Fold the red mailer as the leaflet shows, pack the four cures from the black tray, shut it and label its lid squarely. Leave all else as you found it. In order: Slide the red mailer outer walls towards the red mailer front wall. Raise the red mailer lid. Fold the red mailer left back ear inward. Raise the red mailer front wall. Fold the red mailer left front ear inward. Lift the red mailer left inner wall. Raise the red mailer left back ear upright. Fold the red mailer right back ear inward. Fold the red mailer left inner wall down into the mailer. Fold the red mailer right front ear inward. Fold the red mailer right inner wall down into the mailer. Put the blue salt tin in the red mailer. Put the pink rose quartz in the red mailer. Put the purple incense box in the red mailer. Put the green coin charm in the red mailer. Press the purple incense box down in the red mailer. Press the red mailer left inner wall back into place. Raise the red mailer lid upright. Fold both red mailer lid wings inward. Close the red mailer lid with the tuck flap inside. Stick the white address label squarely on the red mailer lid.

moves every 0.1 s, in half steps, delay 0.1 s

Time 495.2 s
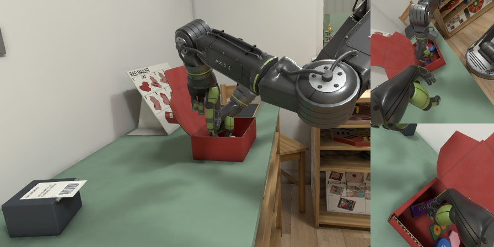C515 R524585488499600499401499513000t515543624i523551625m507549625r489543556l478541551e612545530 L514554439495598483479483404036t515479624i524427625m506427625r490460566l479461560e558530378

R508458507501502497500e488486511
R509446495490502494500i499494497
R517456485480502488500t500504498i500498499m499498499r500501498l500501498
R519464477475502486500t500501499i501500500m499500500r500500501l501500500
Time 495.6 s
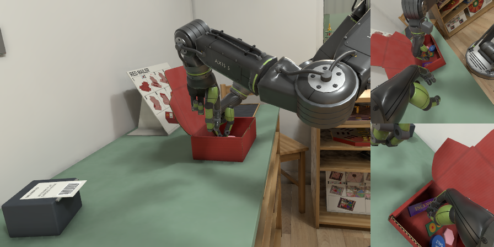C515 R527576487504600492401505514000t515543624i523551625m506550625r489543555l478542551e610543531 L514554440495598483479482404036t515479624i524427625m506427625r490460566l479461560e558530378

R520466478474502484500r500499502l501499502
R521466480476504483500r500499504l501499503
R518468482477504485500l501499503
R511480487484502490500i499498499r500499502
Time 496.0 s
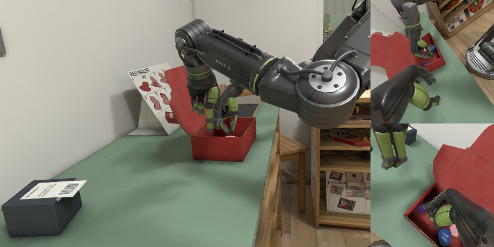C515 R531569481515595474403519514000t515542623i524552625m506550625r490542559l478541553e609543530 L514554439495598483479483404036t515479624i524427625m506427625r490460566l479461560e558530378

hold
Rm500499499r500500501l500500501
Rt500503499
Rm500498499
Rt500503500
R502498504
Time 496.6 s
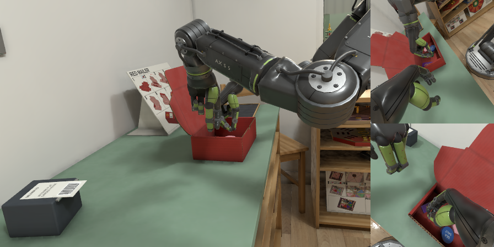C515 R531569481517594471403521514000t515542624i524551625m506550625r490542560l478540555e609543530 L514554439495598483479483404036t515479624i524427625m506427625r490460566l479461560e558530378

hold
hold
Rt500503499
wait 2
Rt503504499i501503501m500499500
Rt523513495i504528504m501513505r500498506l501500501
Rt541526484i506558496m502550507r499504535l502497513
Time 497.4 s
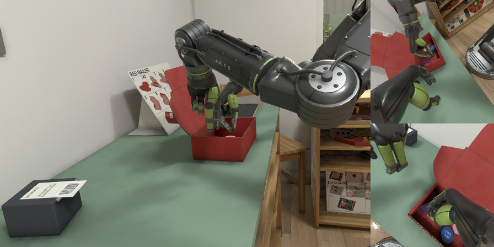C515 R531569481516594471403521514000t518544624i525555626m506551626r490542561l478540555e609543530 L514554439495598483479483404036t515479624i524427625m506427625r490460566l479461560e558530378

Rt542537470i506576477m500585489r495543558l495515542
Rt522542461i501560469m497582473r493598533l484556544
Rt500536465i496532476m497549472r494591503l480579516
Rt492521480m498518484l486565487
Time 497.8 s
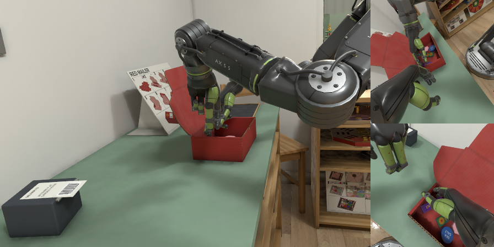C515 R531569481517594471403521514037t566588588i530637604m505643613r484611619l468575605e609543530 L514554439495598483479483404036t515479624i524427625m506427625r490460566l479461560e558530378

Rt493508494i498502498m500503496r500512491l496529484
Rt497497505i501493507m500481513r501493505
Rt494489513i502483515m500424519r503451517l503478514
Rt485482516i502478517m501395482r506409493l512434510
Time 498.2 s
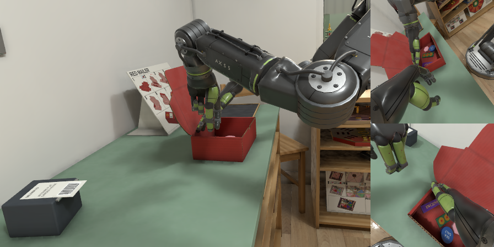C515 R531569481516594471403521514023t556600580i528638603m505637615r484631609l460619589e609543530 L514554439495598483479483404036t515479624i524427625m506427625r490460566l479461560e558530378

Rt478481512i501477514m501419446r506416452l517421476
Rt482490505i500485508m501467448r504456440l512447452
Rt491495501i500491504l508484463
Rt498497501m500500493
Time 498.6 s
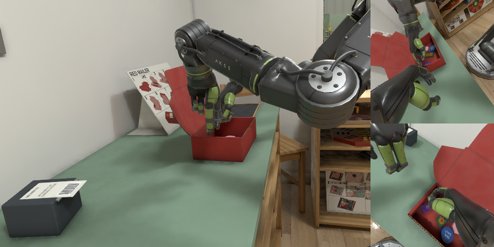C515 R531569481516594471403521514000t533581594i529611621m505539569r490537562l477536560e609543530 L514554439495598483479483404036t515479624i524427625m506427625r490460566l479461560e558530378

Rm500501495r500500497l501501495
R502508504m500501496l500501496
R500526509
R500542509t500499500
